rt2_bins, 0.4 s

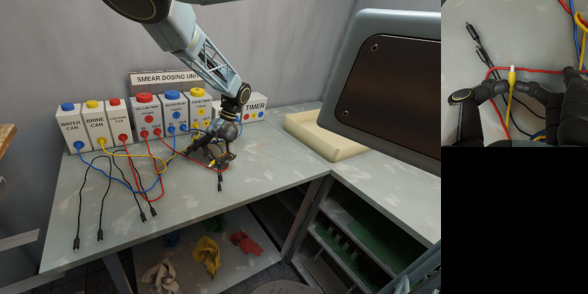R 592 -43 826, -3 36 -93, 94 33 10, 7, tips 0 -21 158, 30 103 173, 0 9 161, -30 107 170. Camera 119 391 1332, 59 -58 -56, -67 -74 7

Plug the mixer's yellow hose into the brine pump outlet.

0 126 166 127 134 115 102 255 128 127 130 128 123 130 128 130 130 128 124 130
